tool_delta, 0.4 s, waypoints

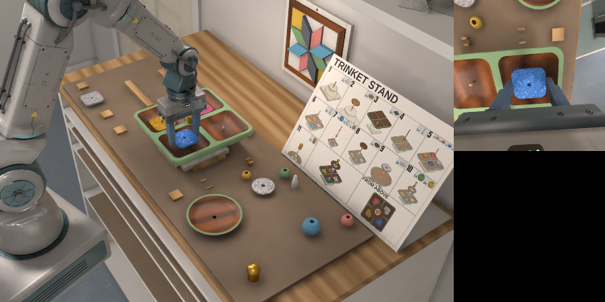R -107 872 1083, 0 100 0, -83 0 -56, 57. Base. Camera 995, 0 65 76, 100 0 0

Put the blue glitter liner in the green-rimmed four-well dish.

R499501505500500501490 B500500500
